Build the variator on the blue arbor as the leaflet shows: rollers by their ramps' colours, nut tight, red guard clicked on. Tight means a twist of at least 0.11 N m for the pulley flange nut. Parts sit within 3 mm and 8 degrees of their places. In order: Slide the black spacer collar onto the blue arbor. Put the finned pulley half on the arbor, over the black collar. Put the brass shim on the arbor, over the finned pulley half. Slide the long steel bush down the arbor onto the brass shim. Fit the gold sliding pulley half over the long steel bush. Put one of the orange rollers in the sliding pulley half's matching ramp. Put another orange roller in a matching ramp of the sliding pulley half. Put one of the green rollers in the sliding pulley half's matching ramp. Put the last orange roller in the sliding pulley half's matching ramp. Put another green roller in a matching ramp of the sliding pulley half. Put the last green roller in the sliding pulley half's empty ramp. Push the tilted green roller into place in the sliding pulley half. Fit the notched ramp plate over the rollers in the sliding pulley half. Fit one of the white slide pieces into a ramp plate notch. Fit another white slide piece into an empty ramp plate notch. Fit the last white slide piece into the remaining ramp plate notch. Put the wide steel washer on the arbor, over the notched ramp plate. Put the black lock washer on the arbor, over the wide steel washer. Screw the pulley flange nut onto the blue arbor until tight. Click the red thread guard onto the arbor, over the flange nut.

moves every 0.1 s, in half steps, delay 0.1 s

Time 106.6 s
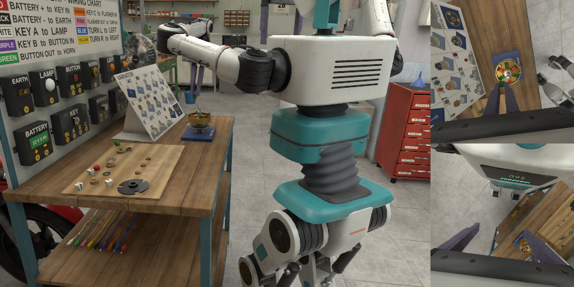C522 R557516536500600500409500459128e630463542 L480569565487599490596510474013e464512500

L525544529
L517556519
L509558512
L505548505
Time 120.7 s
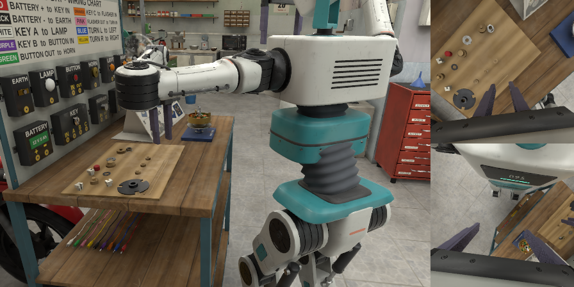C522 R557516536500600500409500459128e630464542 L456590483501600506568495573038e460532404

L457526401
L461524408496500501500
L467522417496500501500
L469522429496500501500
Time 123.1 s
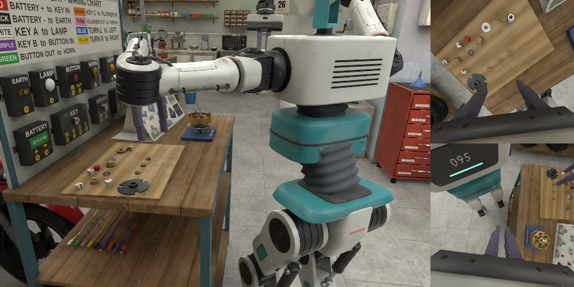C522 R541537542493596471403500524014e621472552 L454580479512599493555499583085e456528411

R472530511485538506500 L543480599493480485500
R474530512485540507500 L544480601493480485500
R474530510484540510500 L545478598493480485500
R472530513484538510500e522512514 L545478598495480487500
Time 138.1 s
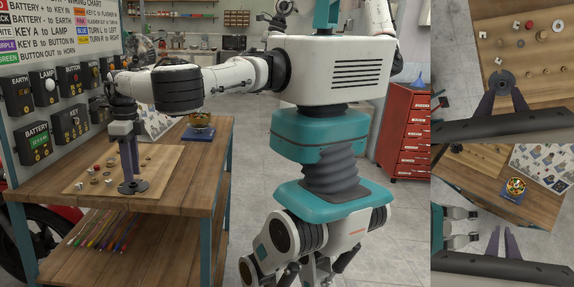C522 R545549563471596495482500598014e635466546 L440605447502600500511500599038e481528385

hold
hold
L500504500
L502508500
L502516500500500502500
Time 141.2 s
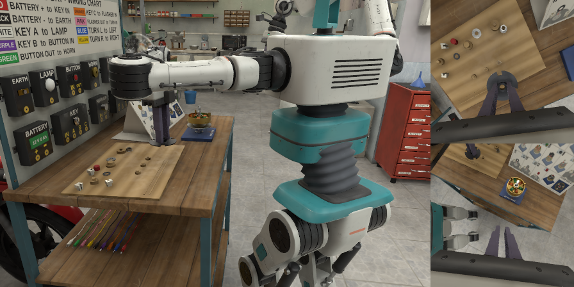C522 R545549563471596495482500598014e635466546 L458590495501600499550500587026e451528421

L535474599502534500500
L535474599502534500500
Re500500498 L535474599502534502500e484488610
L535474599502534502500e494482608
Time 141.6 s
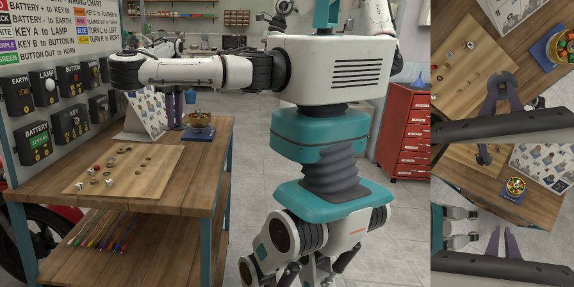C522 R545549563471596495482500598014e635466546 L465585514501600499568500573026e446528440

L535474599502534502500e501486604
L535476599502532500500e512484606
L535476599502530500500e520484604
L535472599502528500500
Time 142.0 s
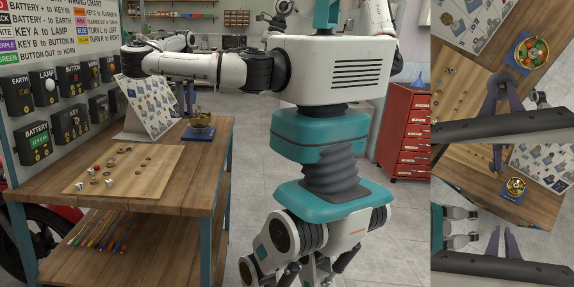C522 R545549563471596495482500598014e634466546 L473580536500600499584500554026e446524464

L534474595502524502500
L529482582502518502500
L524486570502514502500
L520490561502510500500
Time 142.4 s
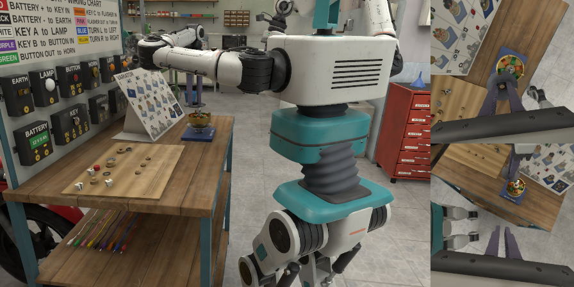C522 R545549563471596495482500598014e634466546 L480575555500600499592500539026e453521485

L516496554502506500500
L510510537
L506520515
L501516504
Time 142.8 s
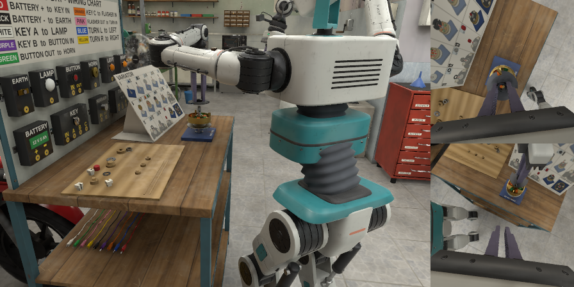C522 R545549563471596495482500598014e634466546 L483575565500600500594500535026e459521495

hold
hold
hold
L502504498500502500500
L502512498
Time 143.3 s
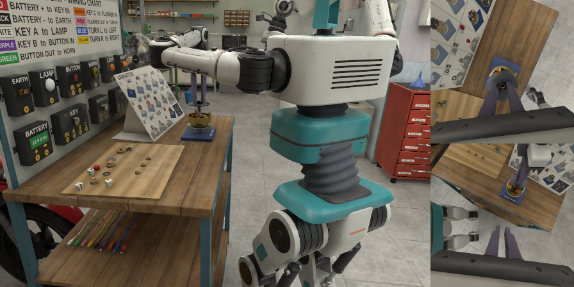C522 R545549563471596495482500598014e634466546 L483577565500600500594500535026e459522495

L500520500
L500526500
L500534498
L500540498e498512498
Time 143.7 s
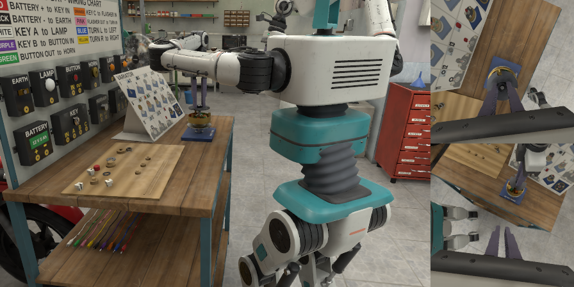C522 R545549563471596495482500598014e634466546 L483582565500600500594500535026e459524495

L500532500
L500518500
L500508500
R500500500
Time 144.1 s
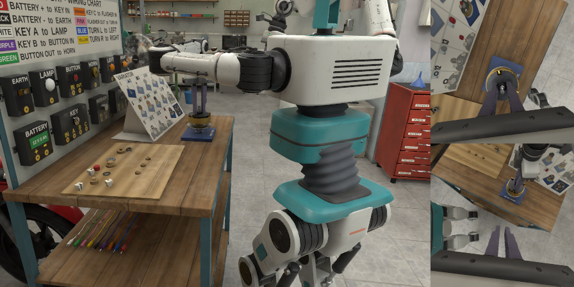C522 R545549563471596495482500598014e634466546 L483588565500600500594500535026e458527494

hold
hold
L500500500500500500510
L500500500500500500508
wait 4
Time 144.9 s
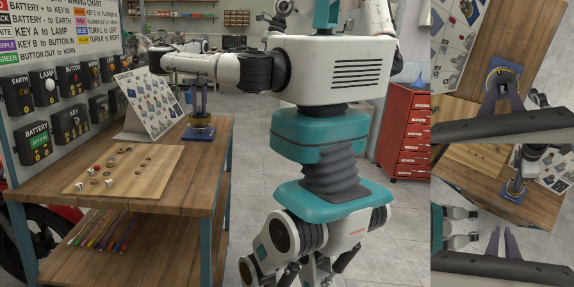C522 R545549563471596495482500598014e634466546 L483588565500600500594500535034e458527494

L500494500
L500482500
L497462497
L496442491
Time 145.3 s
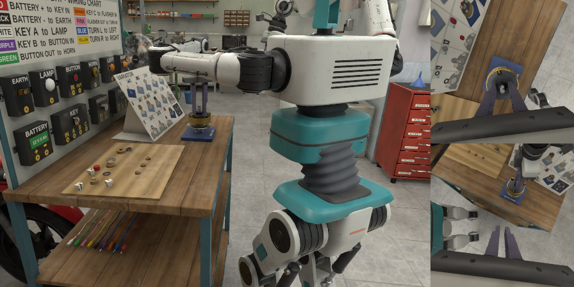C522 R545549563471596495482500598014e634466546 L483586565500600500594500535034e458526494

L484444467500498500497
L467466436
L454490414500496500500
L452508406498492498500e461502410
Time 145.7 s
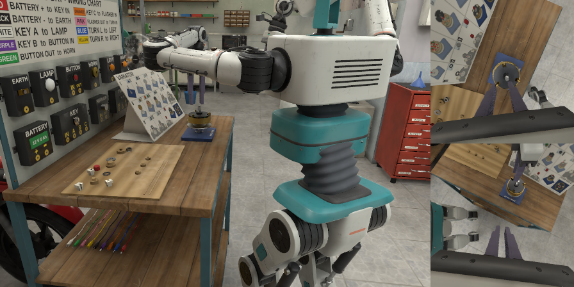C522 R545549563471596495482500598014e634466546 L480576558500600501594500535034e454522488

L454518406498490498500
L454520408498490500500
L452522408498490500500
L452520408498490498500
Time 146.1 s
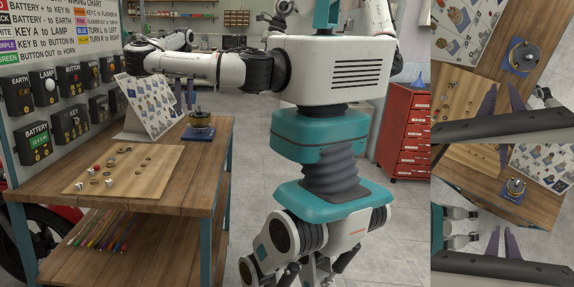C522 R545549563471596495482500598014e634466546 L469579537500600501591500541031e446524466

L452520406498488498500
L452522406498486500500
L452522408498486500500
L454520408498488500500
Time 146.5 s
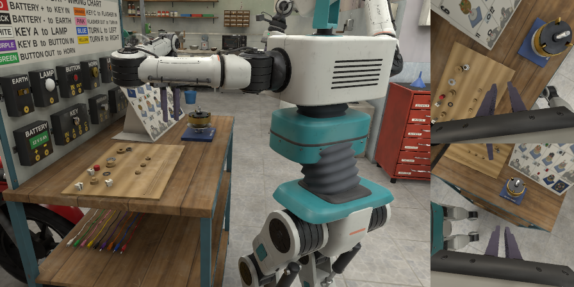C522 R545549563471596495482500598014e634466546 L458583517500600501587500550031e445527443

L452518408498488500500
L452520408500488500500
L452520408500486500500
L452520408498486500500
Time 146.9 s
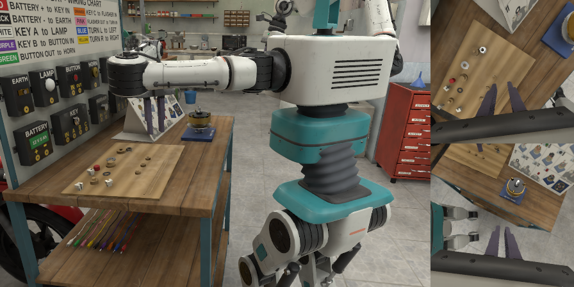C522 R545549563471596495482500598014e634466546 L448588497500600501582500558031e451528421

L452520406498488500500e541504427
L452520408498490500500e542504433
L452520408500490500500e544502441
L452520408500490500500e543500447
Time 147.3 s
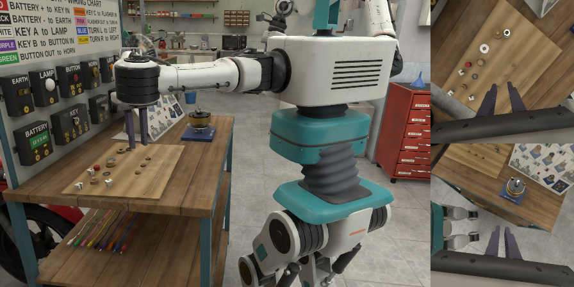C522 R545549563471596495482500598014e635466546 L437592476500600500576500565031e460528405

L456518416498490500500e537502457
L463518426498492500500
L467520438
L470524441500498502500
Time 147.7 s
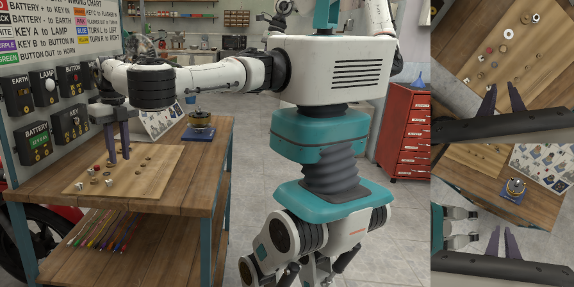C522 R545549563471596495482500598014e634466546 L427597458500600500571499570031e468528395

L478526456500498502500
L489526478498498500500
L496520493
L500510498
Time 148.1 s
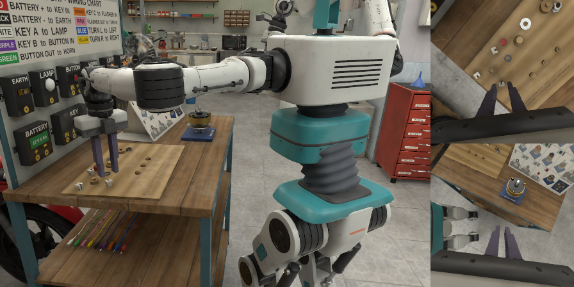C522 R545549563471596495482500598014e634466546 L423603449500600500570500571031e471528392

L500502500
hold
hold
hold
L500510500
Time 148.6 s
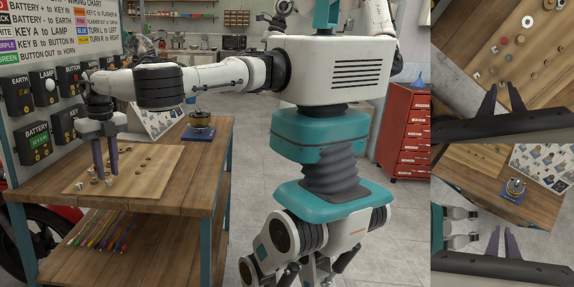C522 R545549563471596495482500598014e634466546 L423603448500600500570500571031e471528392

L500518500500502500500
L500522500
L500522500
hold
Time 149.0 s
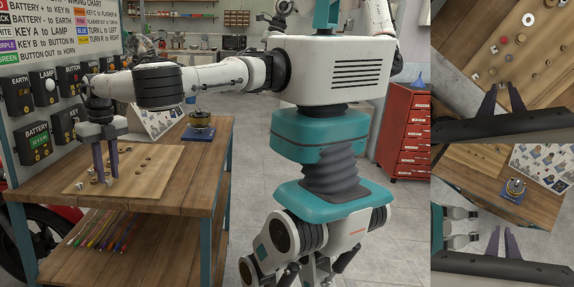C522 R545549563471596495482500598014e634466546 L423607449500600500571500571031e471528393

L500504500
hold
L500500500500500500479
hold
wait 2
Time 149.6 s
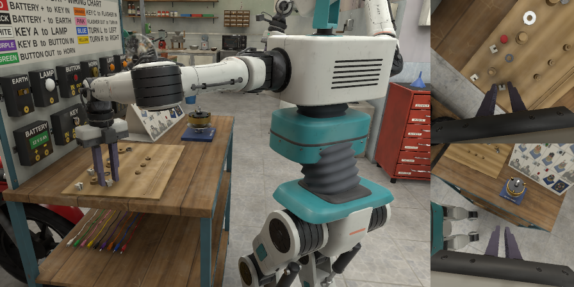C522 R545549563471596495482500598014e634466546 L422608449500600500571500571031e471528393

hold
hold
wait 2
L500494500
L500482500e503506495
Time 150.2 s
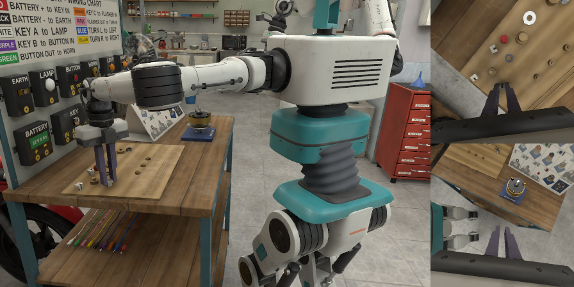C522 R545549563471596495482500598014e634466546 L422608449500600500571500571018e471528393

L507468513
L517458539
L529458563500502500500
L537464582500504500500
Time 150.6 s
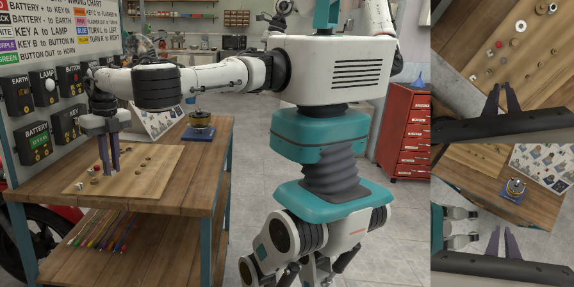C522 R545549563471596495482500598014e634466546 L425601454500600500571500571018e470528393

L539472592500506498500
L542476593500508498500
L542476595502508500500
L542476595502508500500
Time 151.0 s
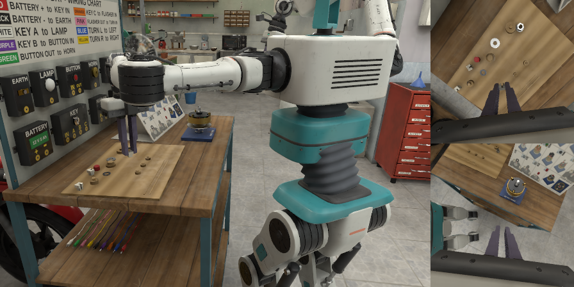C522 R545549563471596495482500598014e634466546 L435594477500600500575500566018e459528405

L542476593500510500500
L542478595500510500500
L542478595502510500500
L542476593502510498500
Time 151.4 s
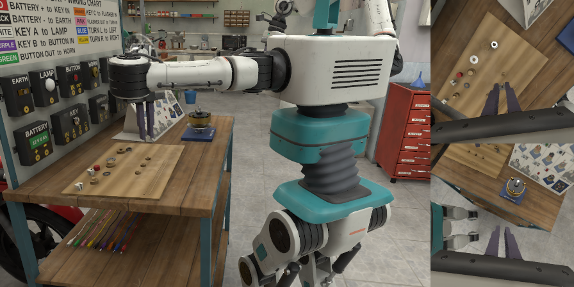C522 R545549563471596495482500598014e634466546 L444589495499600499579501561018e452528418

L542476593502510498500
Re498500500 L542476595500510500500e477490598
L542478595500510502500
L542476595502512502500
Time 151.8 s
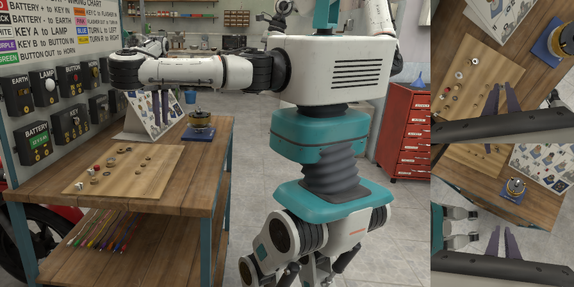C522 R545549563471596495482500598014e634466546 L453584515500600499583500555018e446527439

L542478593502512500500
L542476593502510500500
L542476595502508500500
L542476595500508500500e522480597
